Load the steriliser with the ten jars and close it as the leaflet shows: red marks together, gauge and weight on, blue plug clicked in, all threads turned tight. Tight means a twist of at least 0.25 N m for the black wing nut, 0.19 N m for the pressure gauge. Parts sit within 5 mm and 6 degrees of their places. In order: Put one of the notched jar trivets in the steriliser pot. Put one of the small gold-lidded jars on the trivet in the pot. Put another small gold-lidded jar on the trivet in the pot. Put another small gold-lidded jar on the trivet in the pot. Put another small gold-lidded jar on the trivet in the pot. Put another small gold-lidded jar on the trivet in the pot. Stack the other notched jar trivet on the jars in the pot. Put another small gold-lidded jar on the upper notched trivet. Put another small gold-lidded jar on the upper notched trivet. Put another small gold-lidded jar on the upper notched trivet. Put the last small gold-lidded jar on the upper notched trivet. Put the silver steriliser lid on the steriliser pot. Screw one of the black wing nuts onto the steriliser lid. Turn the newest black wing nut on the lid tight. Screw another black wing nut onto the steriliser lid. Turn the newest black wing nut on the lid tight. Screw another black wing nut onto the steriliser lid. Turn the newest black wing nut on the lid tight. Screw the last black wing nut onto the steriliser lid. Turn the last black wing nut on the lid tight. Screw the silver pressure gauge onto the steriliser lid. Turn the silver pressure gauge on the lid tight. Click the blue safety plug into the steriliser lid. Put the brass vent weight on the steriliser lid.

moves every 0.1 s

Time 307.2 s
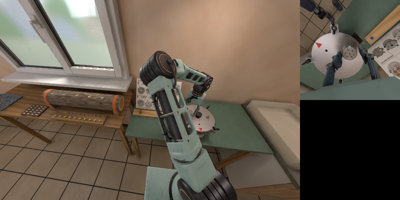C545 R568643365500600500421499561065e501537322

R500500500500464500500
R500500500500449500500
R501500499500445500500
R501500500500445500500e514485494
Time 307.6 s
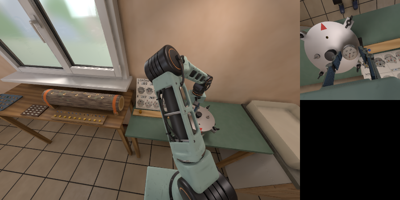C545 R568643365500600499400500498065e506531320

R500500500501445500500
R500500500501445500500
R501500499500446500500
R500500499500446500500
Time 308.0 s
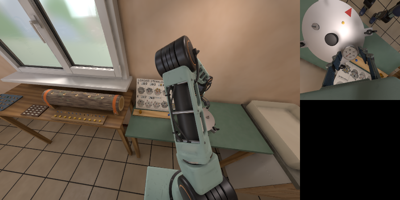C545 R568644365500600500435500424065e514525316

R499500500500445500500e515490493
R500499500500445500500
R500499500500445500500
R501500500500445500500
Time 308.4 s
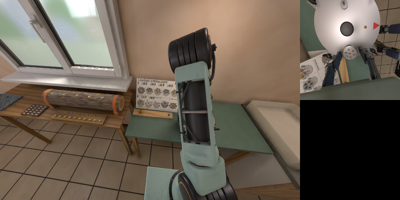C545 R568643365500600500513500401065e521520313

R500500500500446500500
R500500501500446500500
R500500500500445500500e516494494
R500500500500445501500
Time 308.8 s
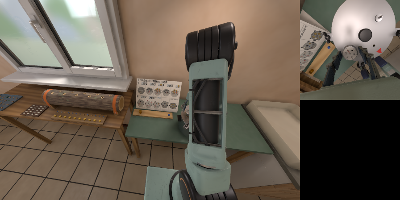C545 R568644365501600500582499443065e529517310

R500500499500445501500
R501499500500445500500
R500500500500445500500
R499500501500445500500e513497496
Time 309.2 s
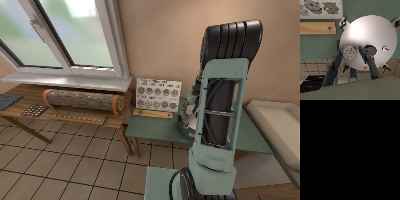C545 R568644365500600499597500524065e537515308

R500500500500445500500
R500500500500445500500
R501500500500445500500
R500500500500445500500
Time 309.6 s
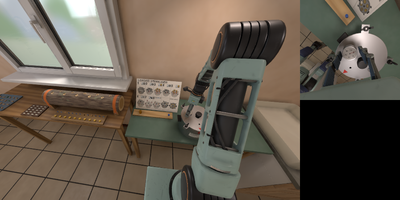C545 R568644365501600499547500588065e543514306

R500500500500445500500
R500500500500445500500
R500500500500446501500e513500495
R500500500500446501500
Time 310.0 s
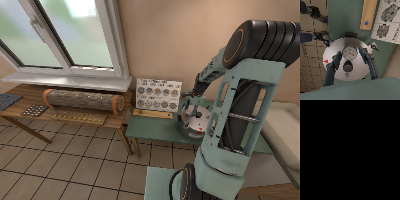C545 R568644365500600500465501594065e550514304

R500500500500445500500
R501500500500458500500
R500500499500479500500
R500500500500495500482
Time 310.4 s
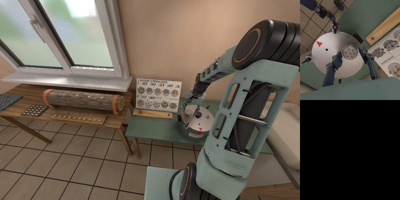C545 R568644365500600499418501558065e554514302

hold
hold
hold
hold
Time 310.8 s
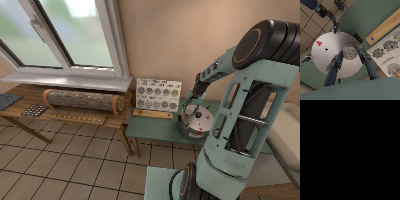C545 R568644365500600499418501558052e555514302

hold
R500500499500513500494
R500500499500535500500
R500501500500550500500
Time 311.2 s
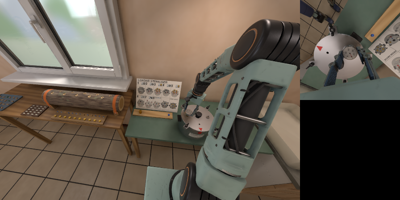C545 R568644365500600499435501576052e553514302

R500501500500555500500
R500501500500555500500
R500501500500554500500e482500506
R499501500500555500500
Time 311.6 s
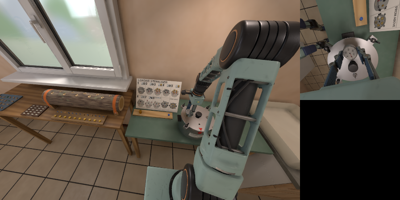C545 R568644365500600500513500599052e546514305

R499501500500555500500
R499501501500555500500
R500501501500555500500
R500501501500555500500
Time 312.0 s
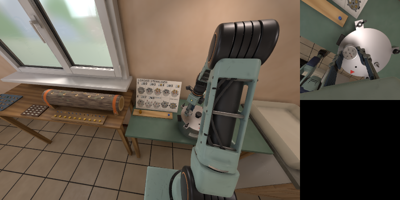C545 R568644365500600500583500556052e539515307

R500501501500555500500
R500501501499554500500e481505507
R500501501499555500500
R500501501500555500500
